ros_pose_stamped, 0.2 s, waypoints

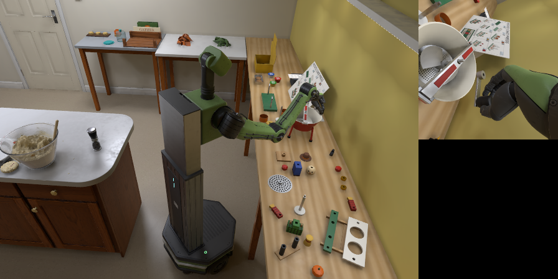R 718 -218 240, 35 -50 -79, 82 58 0, 19, tips 15 29 124, 24 63 125, 6 63 125, -10 43 55. Base. Camera -618 -955 1116, 45 63 -63, 82 -57 2
pose: {position: {x: 0.7180, y: -0.2176, z: 0.2403}, orientation: {x: 0.434, y: 0.841, z: -0.149, w: 0.288}}
gripper: {position: 0.0191}
thumb: {thumb_x: 0.0154, thumb_y: 0.0290, thumb_z: 0.1238}
index: {index_x: 0.0241, index_y: 0.0630, index_z: 0.1252}
middle: {middle_x: 0.0063, middle_y: 0.0632, middle_z: 0.1249}
ring: {ring_x: -0.0100, ring_y: 0.0428, ring_z: 0.0553}
base: {forward: 0.0000, left: 0.0000, turn_left: 0.000}

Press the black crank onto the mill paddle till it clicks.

pose: {position: {x: 0.7000, y: -0.1842, z: 0.2377}, orientation: {x: 0.407, y: 0.855, z: -0.138, w: 0.290}}
gripper: {position: 0.0047}
thumb: {thumb_x: 0.0163, thumb_y: 0.0441, thumb_z: 0.1194}
index: {index_x: 0.0230, index_y: 0.0564, index_z: 0.1230}
middle: {middle_x: 0.0060, middle_y: 0.0555, middle_z: 0.1220}
ring: {ring_x: -0.0099, ring_y: 0.0425, ring_z: 0.0556}
base: {forward: -0.0001, left: 0.0000, turn_left: 0.000}
